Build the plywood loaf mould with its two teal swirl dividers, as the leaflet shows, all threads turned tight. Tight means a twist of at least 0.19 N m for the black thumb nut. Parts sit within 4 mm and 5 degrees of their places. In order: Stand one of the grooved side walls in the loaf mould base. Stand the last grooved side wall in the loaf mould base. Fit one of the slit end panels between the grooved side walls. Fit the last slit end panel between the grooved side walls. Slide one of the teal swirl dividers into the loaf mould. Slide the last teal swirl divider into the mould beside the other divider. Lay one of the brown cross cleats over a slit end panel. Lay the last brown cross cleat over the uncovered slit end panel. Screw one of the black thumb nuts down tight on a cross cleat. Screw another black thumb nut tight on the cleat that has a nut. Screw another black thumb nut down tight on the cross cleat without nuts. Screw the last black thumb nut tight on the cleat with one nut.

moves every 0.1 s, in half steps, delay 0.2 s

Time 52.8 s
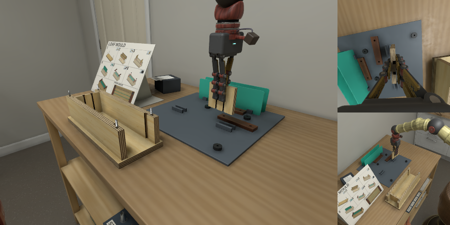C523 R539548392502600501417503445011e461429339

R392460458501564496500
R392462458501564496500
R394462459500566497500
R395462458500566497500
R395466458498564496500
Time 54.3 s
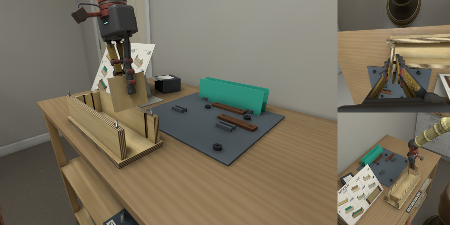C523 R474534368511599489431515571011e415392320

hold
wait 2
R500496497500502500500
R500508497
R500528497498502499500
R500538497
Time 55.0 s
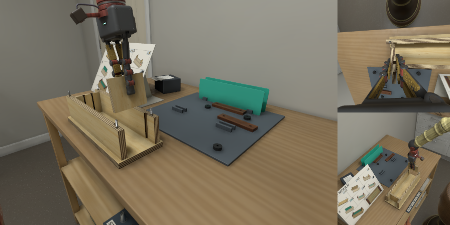C523 R473534368511599489432516572011e414392320

R500530497
R500516497
R498508496
R497504498
R496500499
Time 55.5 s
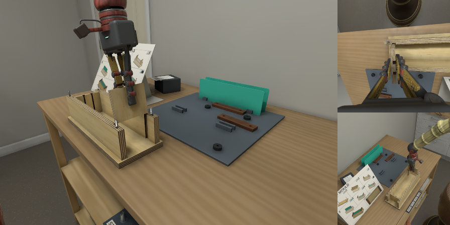C523 R473542368511599488433517572011e417395323

R496498502
R496498502
R497498500503502502500
R498500499506500505500
R502502494508500509500
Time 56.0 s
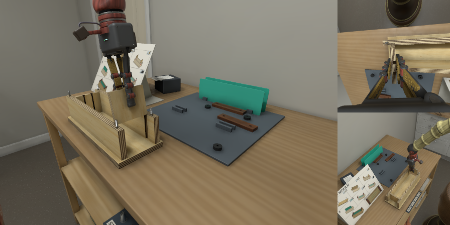C523 R473543368511599487433517572011e417396324

R503504492510500510500
R503502492508500509500
hold
R501496496
R500496497
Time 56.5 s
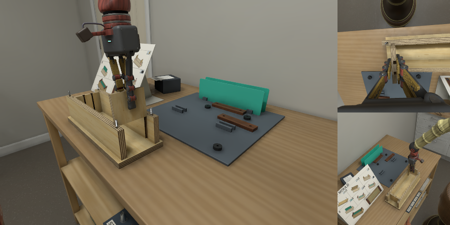C523 R473544368505600494432508573011e420396322

hold
hold
hold
R502496497
hold
R501498496
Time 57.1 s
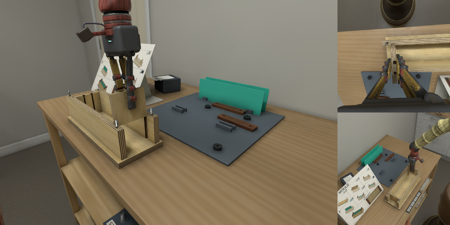C523 R473544367505600494432508573011e420396322

hold
hold
R502500494503500502500
R504506491508500506500
R507516490508500506500
R506526492505500504500
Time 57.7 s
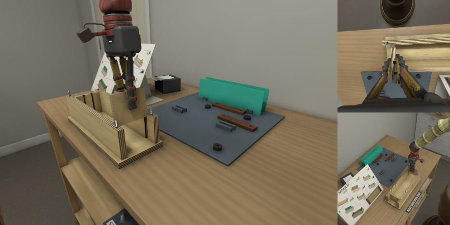C523 R474544367504600495432506573011e420396322

R502548494502500501500
R501566496
R501566496
R501550496
R499536494
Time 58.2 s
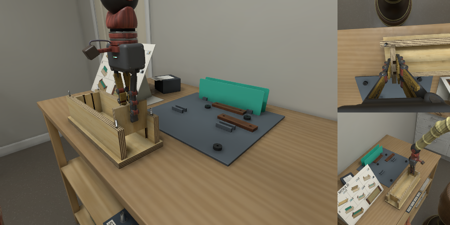C523 R474555366500600499432501573011e427401325

R499526494
R501512496
Re518504513
hold
hold
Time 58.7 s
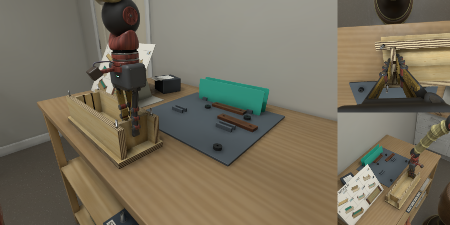C523 R474563366500600499432501573011e431406328

R501504496500500500511
hold
hold
hold
hold
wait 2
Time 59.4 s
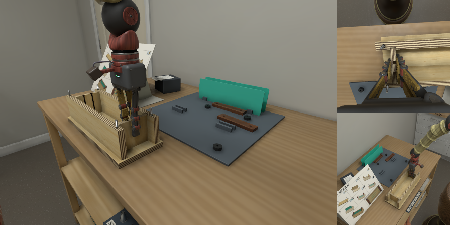C523 R474564366500600500432500573011e432405329

hold
R498492496
R498474496
R500452497
R500422497
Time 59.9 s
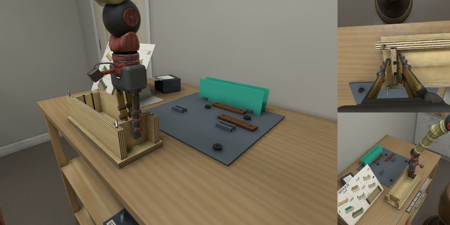C523 R474564366500600499432501573022e432406329

R501404498500502500500
R512412511500510500500
R524434528499520502500
R544462555500534503500
R565478577502546501500
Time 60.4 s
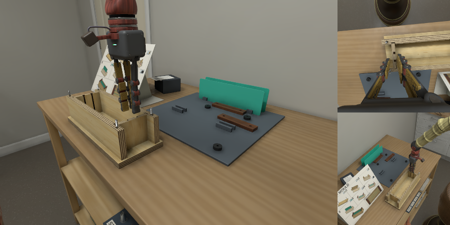C523 R476544368501600500435501576022e423396322

R574488589503556502500
R576488593503560502500
R576488593504560501500
R576490593504560498500
R576490593504560498500
